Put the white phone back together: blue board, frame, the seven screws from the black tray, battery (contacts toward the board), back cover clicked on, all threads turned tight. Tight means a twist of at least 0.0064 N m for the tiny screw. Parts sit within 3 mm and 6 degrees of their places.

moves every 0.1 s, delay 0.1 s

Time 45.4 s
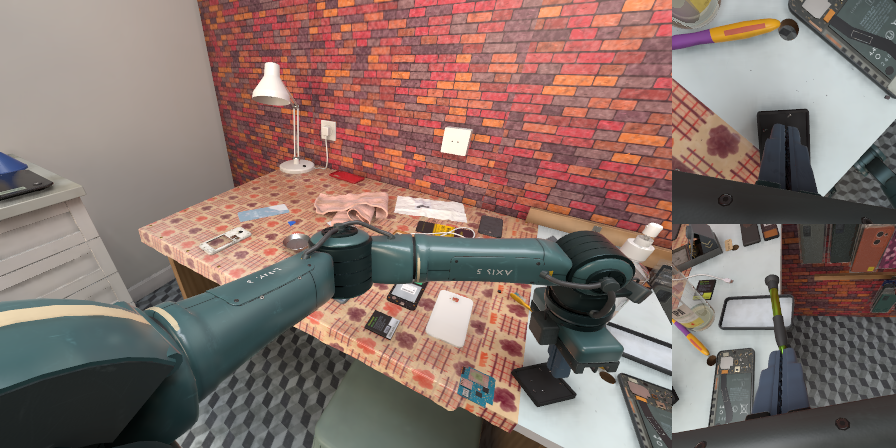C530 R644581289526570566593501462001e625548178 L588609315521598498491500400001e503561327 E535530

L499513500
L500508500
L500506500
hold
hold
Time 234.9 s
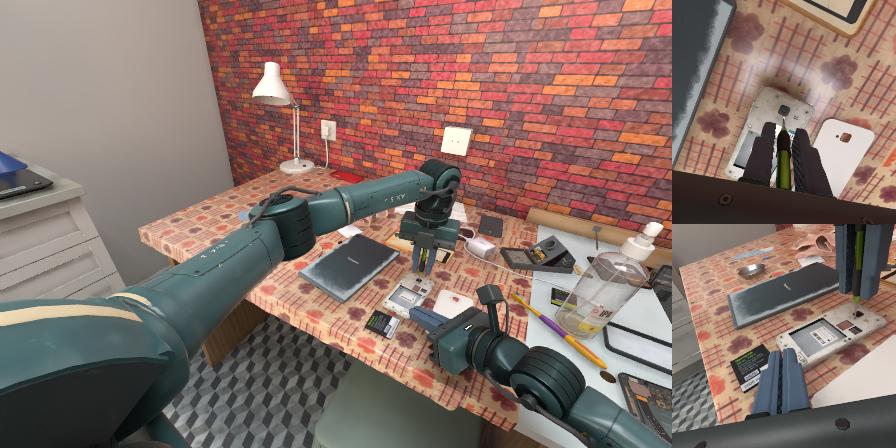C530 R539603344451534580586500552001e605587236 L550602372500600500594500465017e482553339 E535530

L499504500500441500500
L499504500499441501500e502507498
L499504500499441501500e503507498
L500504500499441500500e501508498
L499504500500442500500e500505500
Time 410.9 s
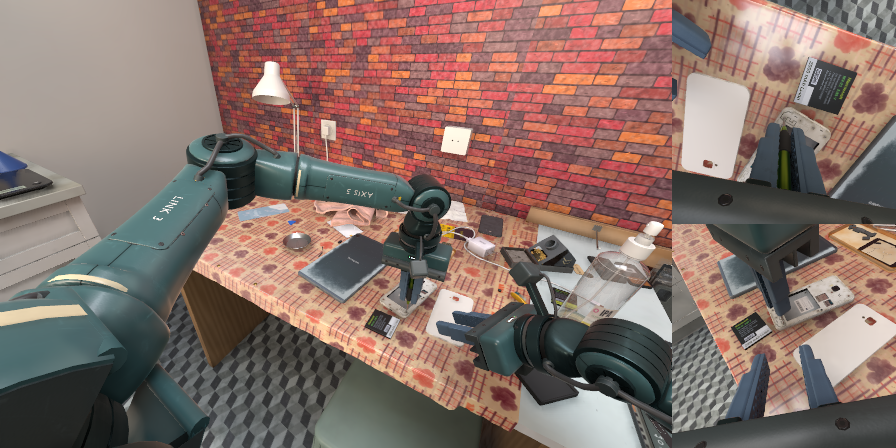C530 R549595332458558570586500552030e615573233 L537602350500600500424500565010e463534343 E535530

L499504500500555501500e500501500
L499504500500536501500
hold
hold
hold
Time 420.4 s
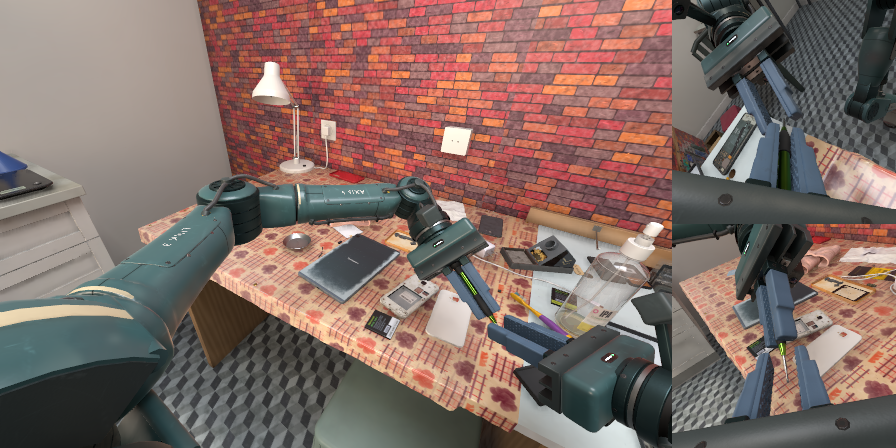C530 R557579317461536585591500542022e622574210 L555578319538545419427568504010e462549343 E535530

hold
R500500500500500500478
hold
hold
hold
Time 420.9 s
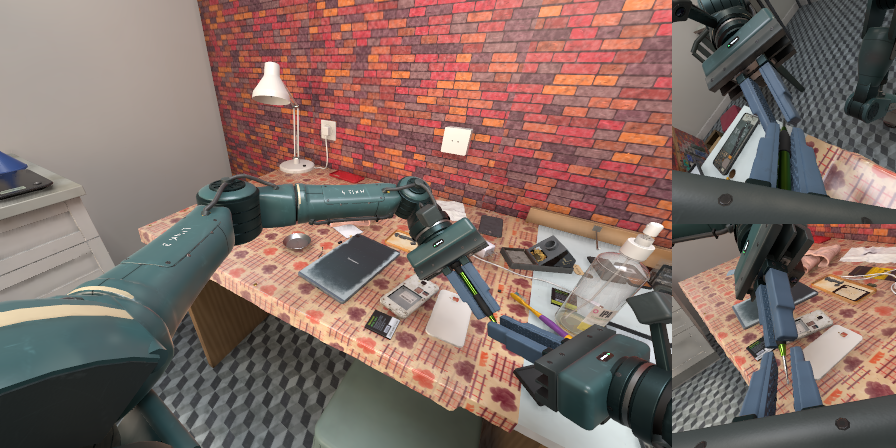C530 R557579317461536585591500542010e622574210 L555578319538545419427568504010e462549343 E535530

hold
hold
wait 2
L500500499500500500519
hold
hold
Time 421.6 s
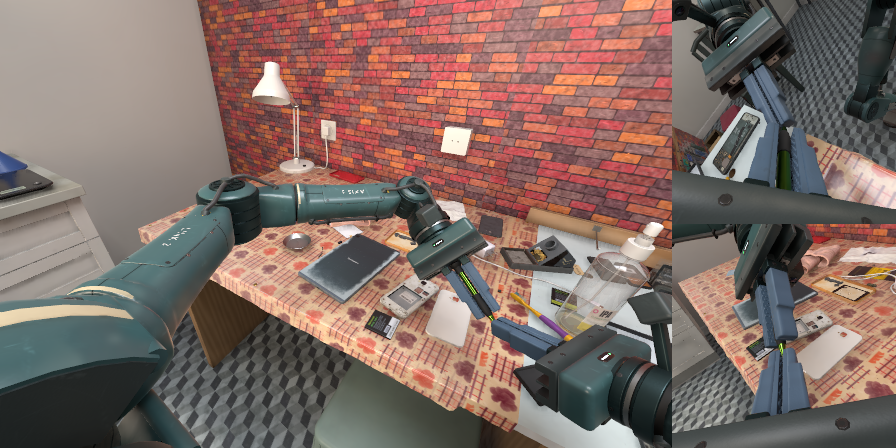C530 R558579317461536585591500542001e622574210 L555578319538545419427568504021e462549344 E535530

hold
hold
hold
L498498505
L494493513
L489486524
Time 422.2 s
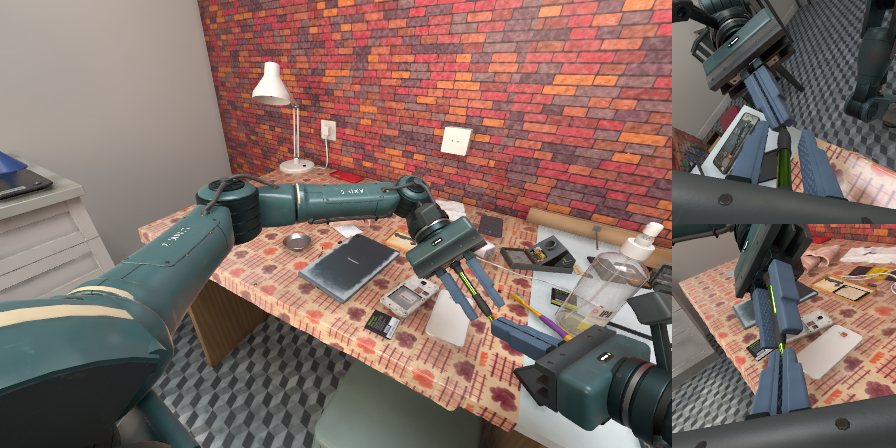C530 R557579317461535585591500542001e622574210 L555577320537545419427568504029e462549344 E535530

L484481533
L482479537
L483480536
L487485527
L494492513
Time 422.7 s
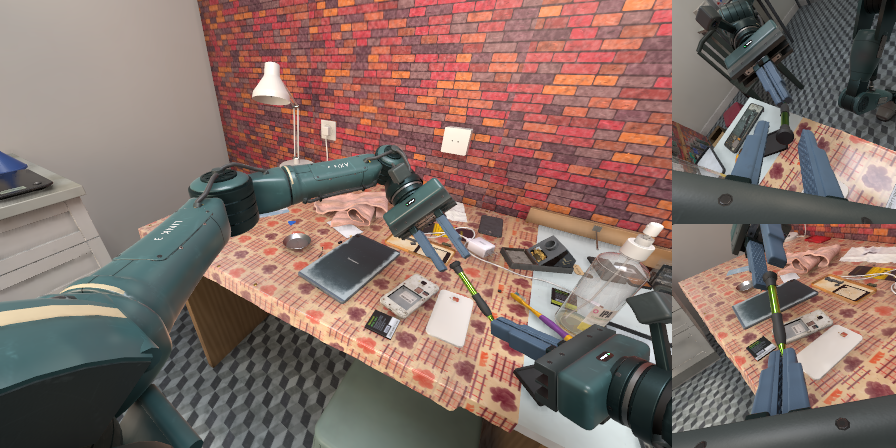C530 R557579317461536585591500542001e622574210 L546567338538545419427568504029e461545344 E535530

hold
L500500499
hold
R509501495498502500500 L498505500501495505500
R524503486494505499500 L495511500502486516500
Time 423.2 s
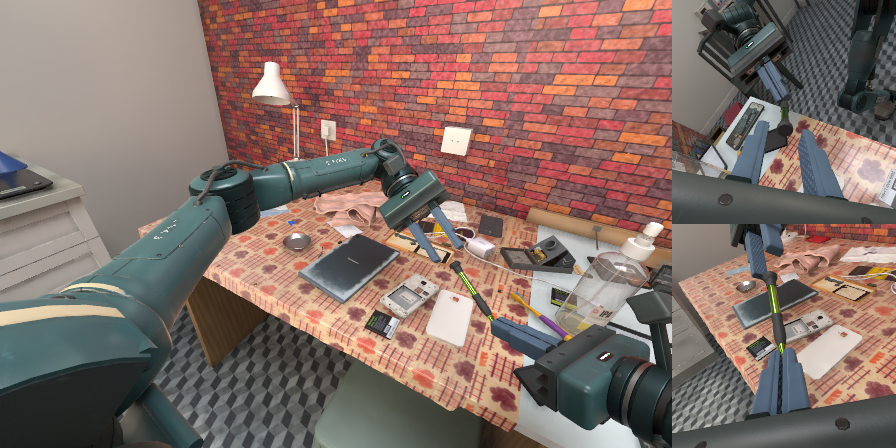C530 R559579316461537585591500541001e622574209 L546568339538546420425566503029e460544344 E535530

R537504477490509498500 L493515500502479523500e474484499
R543505473488511498500 L491516499502476524500
R546506472488512498500 L491517500501475523500
R548506471488512498500 L491517500501473522500
R548505471489513498500 L491517500501472521500
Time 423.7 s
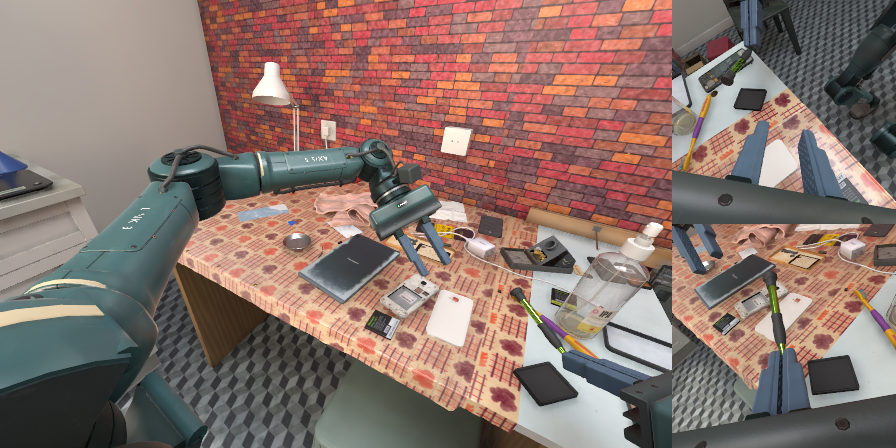C530 R581582303479554581597504523001e626563191 L541576338545566440411532468029e447537343 E535530

R547505470489513497500 L491516500501471520500
R546505471489513497500 L491516501500470518500
R543505473490512497500 L490516501500469516500e484484494
R537504478492510498500 L490516501500468514500e485482493
R527503483494508498500 L490515501500467513500
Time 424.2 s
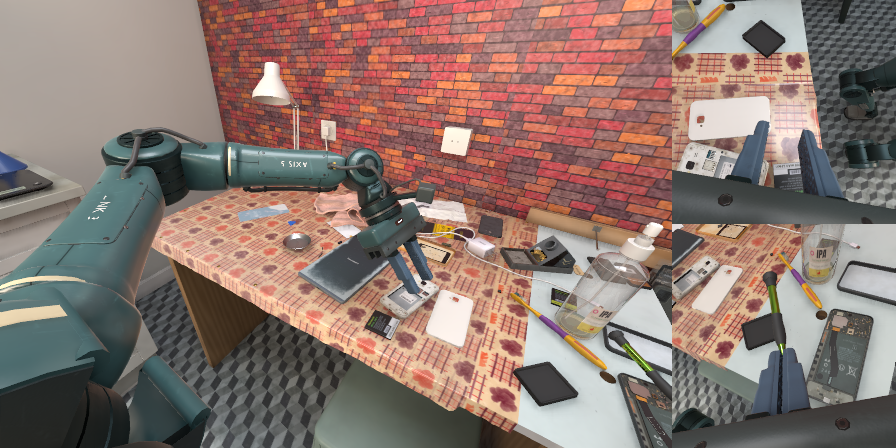C530 R603584288498568573600501501001e624554176 L536585339547582467435507425029e438529340 E535530

R517502490496505499500 L490515501500466511500
R507500496 L490515501500466509500
L490515501501466507500
L490515501501465506500e496493497
L490514500501465504536e496503500
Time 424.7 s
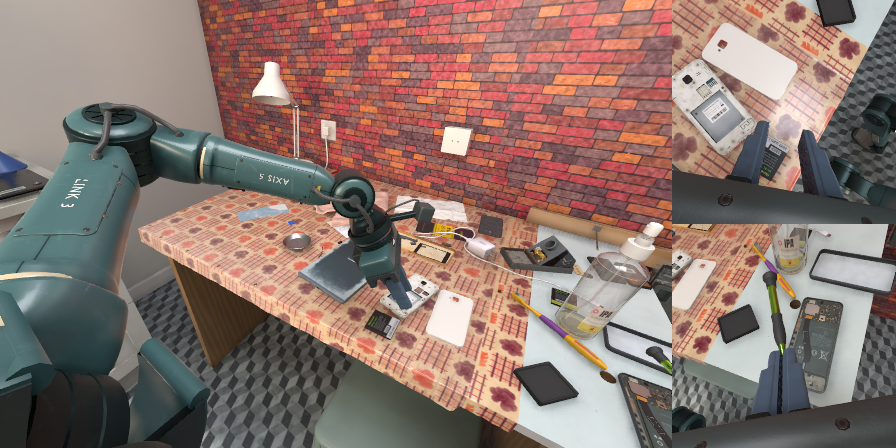C530 R608585285502571570600501496001e623553174 L532592339545589494483502402030e435523337 E535530

L489515501501464501500e496509501
L489514501501464499500e499506501
Re500497499 L489514501502465498500e502507503
L490513501502465496500e507506504
L490514501503465494500
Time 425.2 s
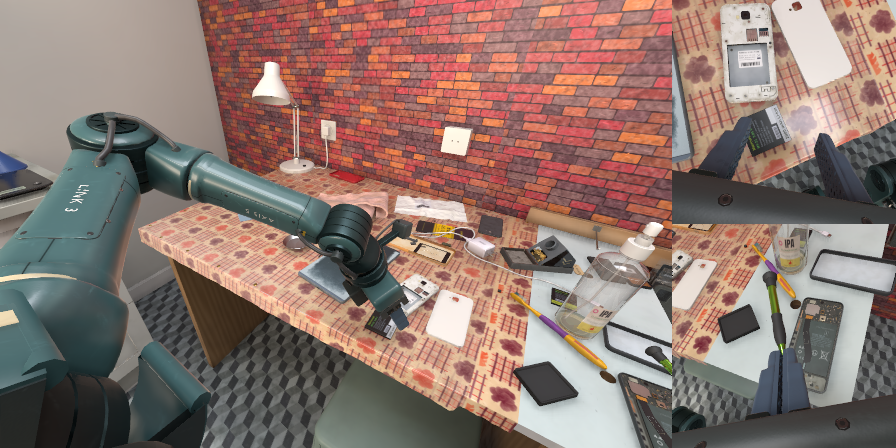C530 R608585286502571571600500496001e623552174 L525600339539588526550504413066e435527338 E535530

L489513501504465493500
L489513501504467491500
L492509501503474491500
L496505500502487495500
L499501500
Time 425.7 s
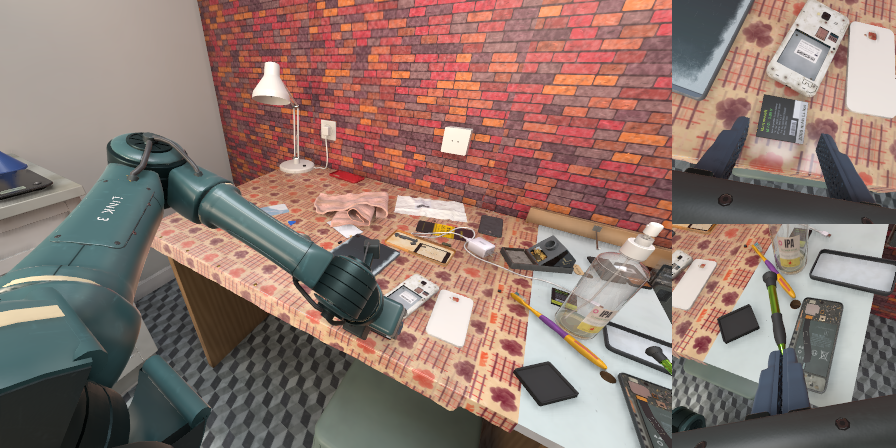C530 R608584286502571570600501496001e623552174 L521605339531582548584499446066e440533341 E535530

hold
hold
hold
Le496515500
Le492527500
L499501500e489530500
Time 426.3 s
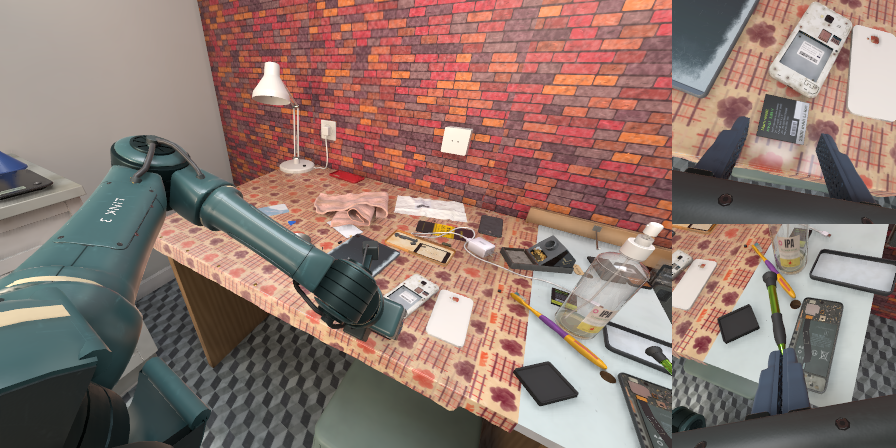C530 R608584286502571570600501496001e623552174 L521605340531582549584500446066e438538341 E535530

Re500497499 Le492529499
Le492527498
L500501500e494528497
Le495527496
Le496528495
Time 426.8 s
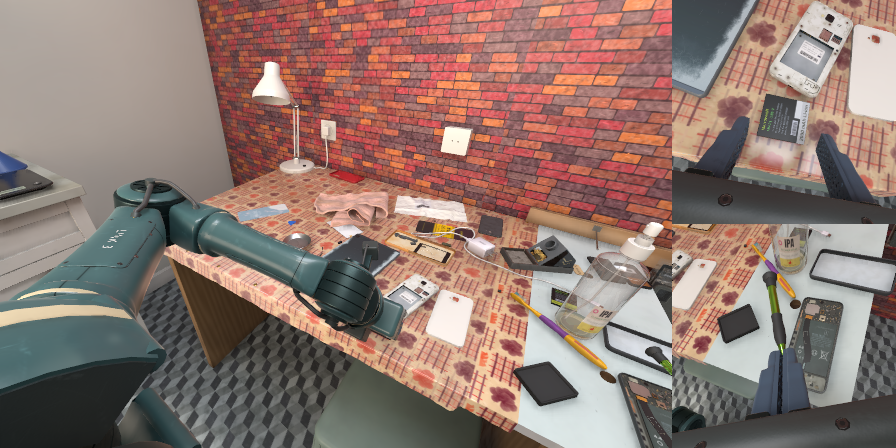C530 R608584286502571570600501496001e623552174 L521605340531582549584500446066e434552340 E535530

L500501500500500500500e496526495
Le498527494
L500500500e499527493
Le500526492
Le500527491
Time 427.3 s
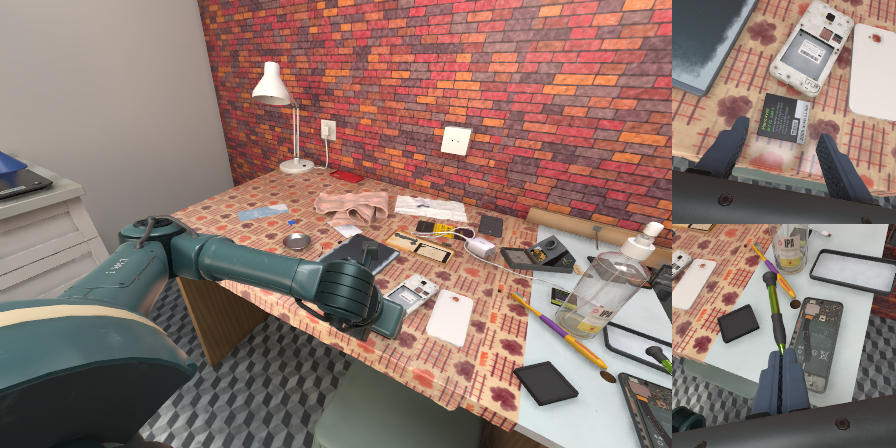C530 R608584286502571570600501496001e623552174 L521605340531582549584500446066e433566337 E535530

Le501528490
Le502525490
L500500500500499500500
hold
hold
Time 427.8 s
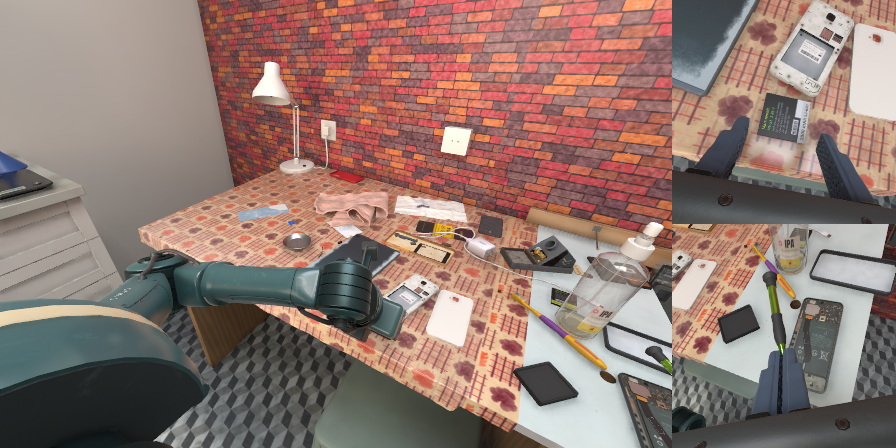C530 R608585286502571570600501496001e623552174 L521605339531582549585500447066e434576333 E535530

hold
L506505509500501501500
L512510517500501502500
L511512517
L507511510501500501500
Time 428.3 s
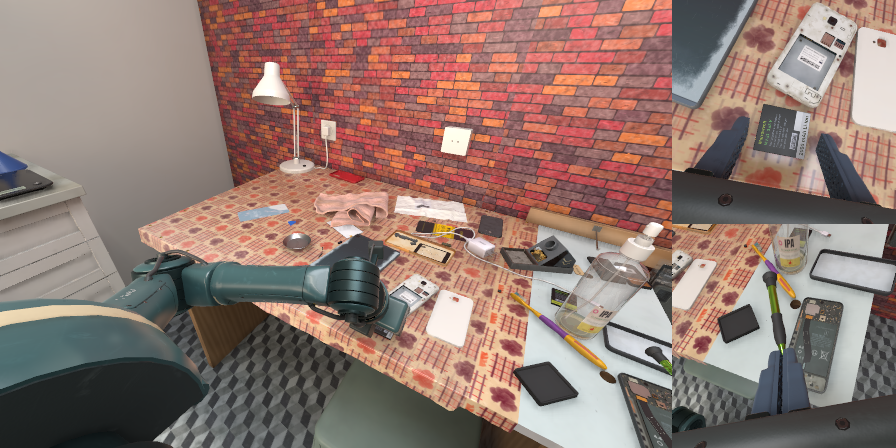C530 R608585286502571570600501496001e623552174 L524608345530582549584501446066e436577333 E535530

L502510504
L501509501
L500507500
L500505500
L500503500
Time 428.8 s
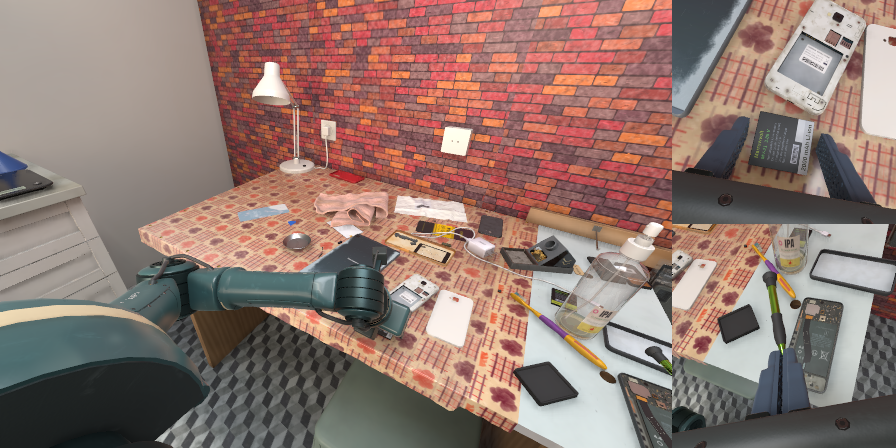C530 R608585286502571570600501496001e623552174 L525612346529582549584502446065e436578333 E535530

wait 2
L500500500
L500498500500500500496
hold
L500498500500500500496
L500499500500500500496
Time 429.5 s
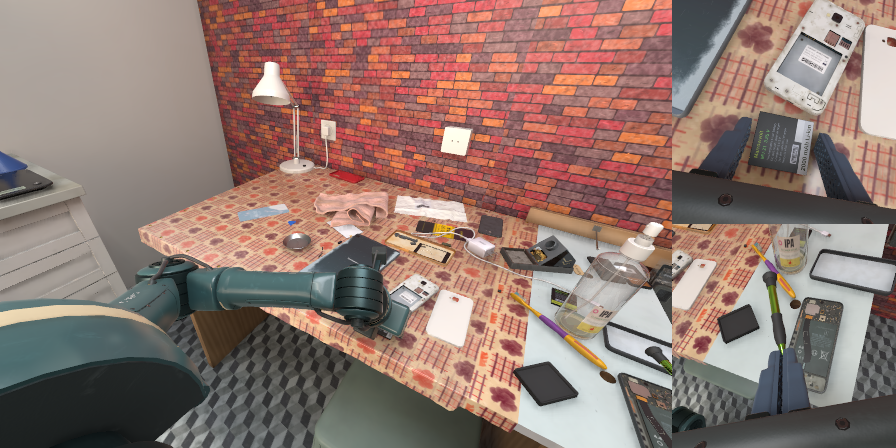C530 R608585286502571570600501496001e623552174 L525612346530582549584502446059e436578333 E535530

L500500500500500500496
L500500500500500500496
L500500500500500500496
hold
L500500500500500500496
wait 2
L500490500
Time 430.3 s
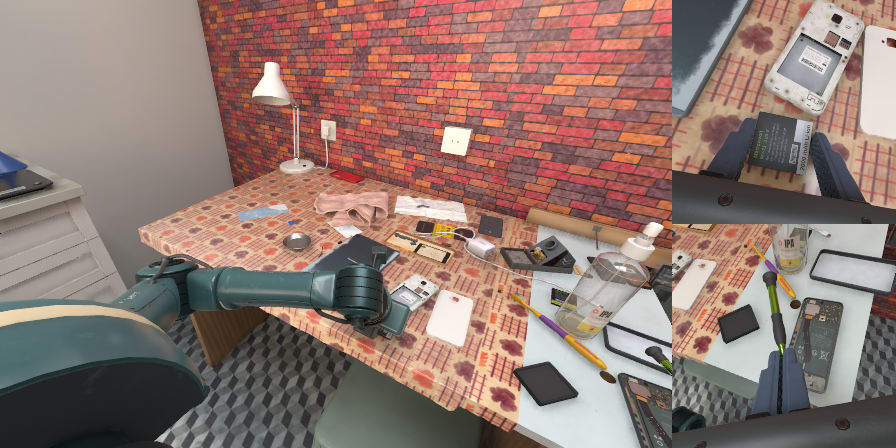C530 R608585286502571570600501496001e623552174 L525612346530582549584502446054e436578333 E535530

L500480500499501501500
L502476502498507503500
L503481504497515505500
L502489503496522507500
L502495501495526508500
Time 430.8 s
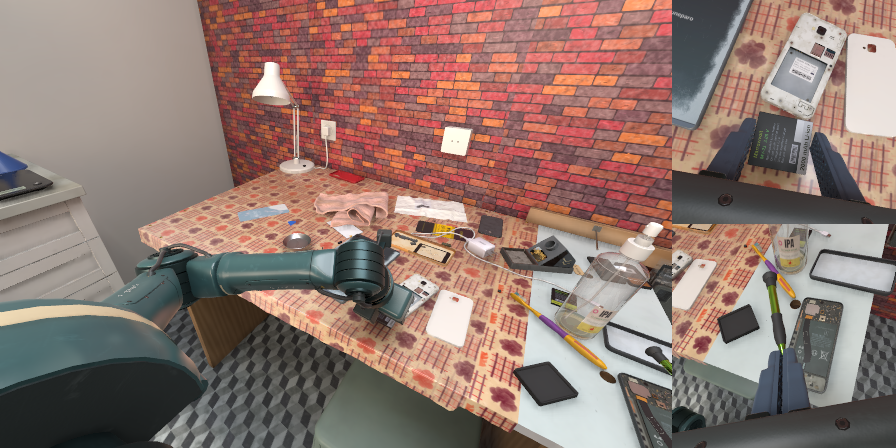C530 R608585286502571570600501496001e623552174 L526603347532585542576504435054e436572335 E535530

L503498500495528507500
L502499501495529506500
L502499501496530504500
L502499501496530503500
L502500500497530502500
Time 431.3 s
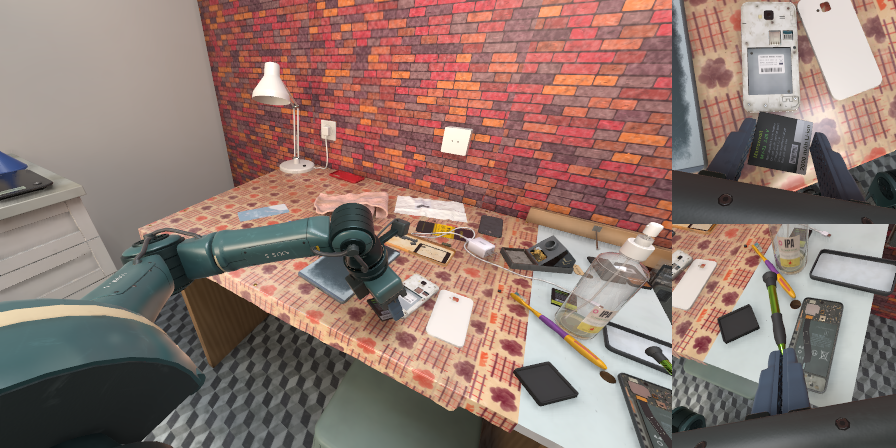C530 R608585286502571570600501496001e623552174 L527602347537591517533504406054e433568336 E535530

L502500501497530500500
L502500501497530499500
L502500501497529497500
L502500501497529496500
L502500502497530495500
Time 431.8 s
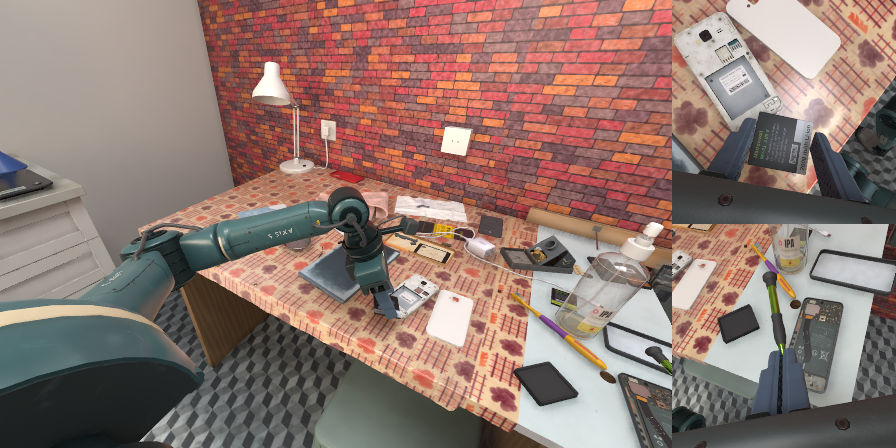C530 R608585286502571570600501496001e623552174 L528602347540591490480498402054e435567337 E535530

L502500501498530494500
L502500500498529492500
L502500501497528491500
L502500502497526490500
L503503507498518493500
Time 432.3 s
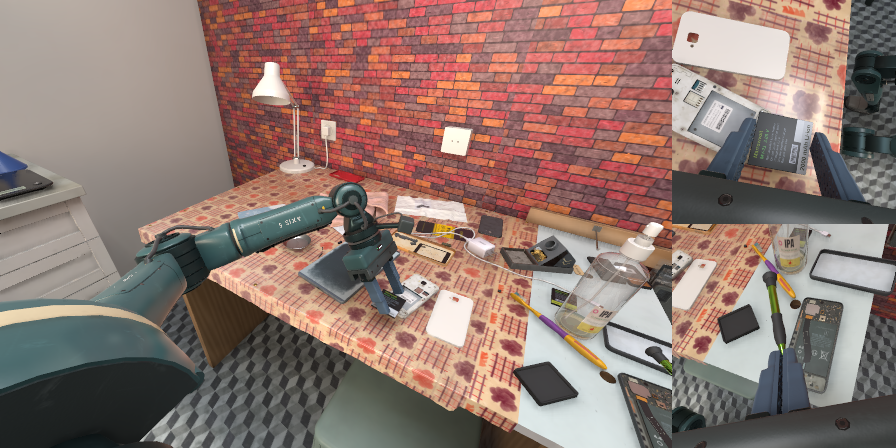C530 R608585286502571570600501496001e623552174 L529602348540584464434499425054e441570338 E535530

L504507511500508497500
L503506509500503499500
hold
hold
hold
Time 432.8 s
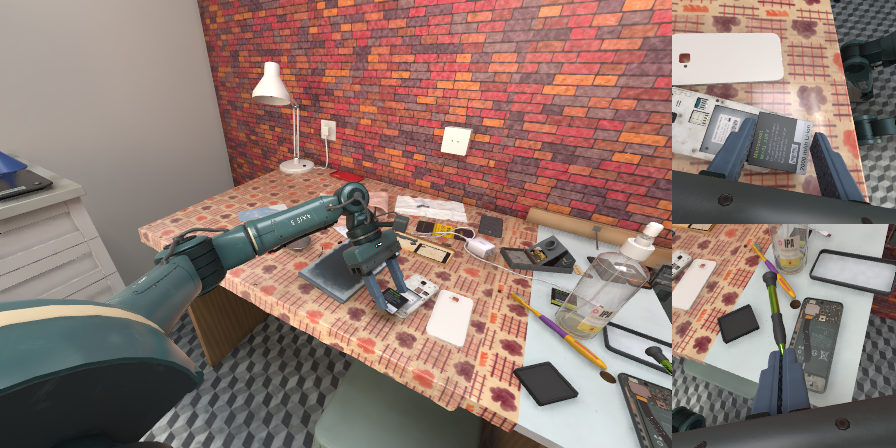C530 R608585286502571570600501496001e623552174 L530604351539582458425501434054e444570338 E535530

L511501509500501500500
L521502517500502500500
L524504519
L519506516501502500500
L511508511501501500500
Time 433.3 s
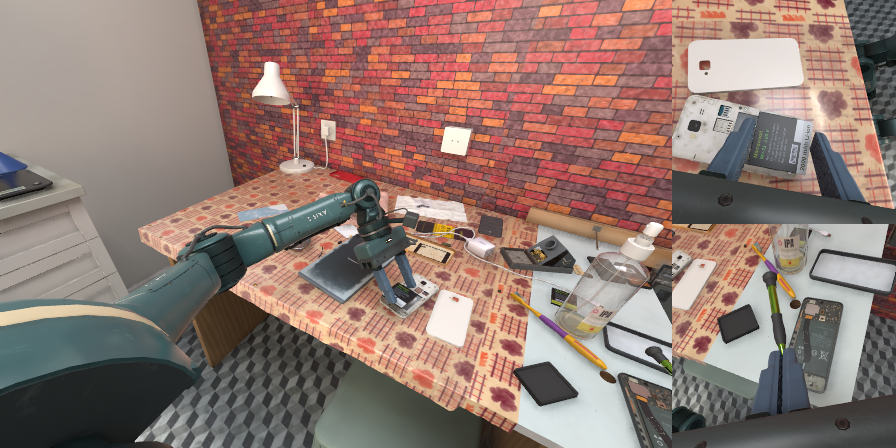C530 R608585286502571570600501496001e623552174 L538605358538582457424501435054e457569340 E535530

L505508505
L501506502
hold
L500501500
hold
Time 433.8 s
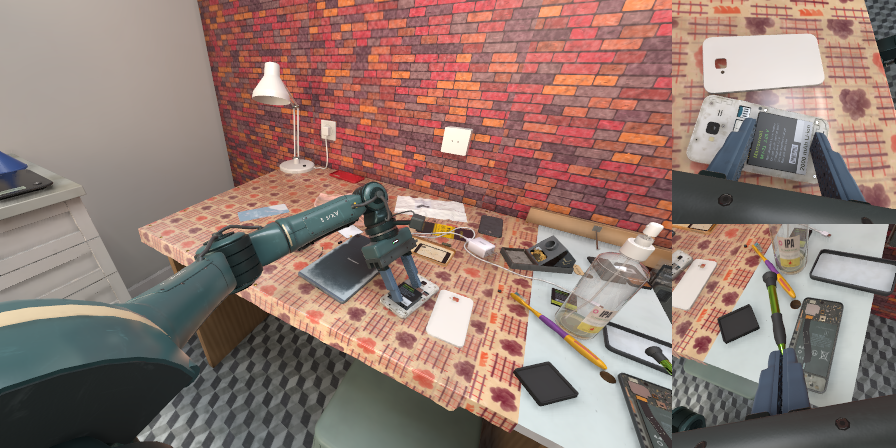C530 R608585286502571570600501496001e623552174 L540608360538582457423502436054e459570339 E535530

hold
L500503500
L500505500
L500506500
L500504500
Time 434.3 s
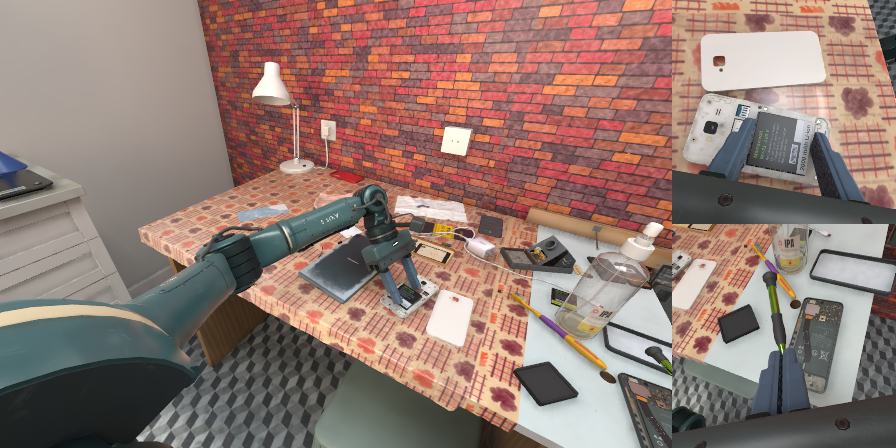C530 R608585286502571570600501496001e623552174 L540610360538582457423502436054e459570339 E535530

L500504500
L500503500
L500503500
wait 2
L500501500500501500504
L500500500500501500510
L500500500501500500507
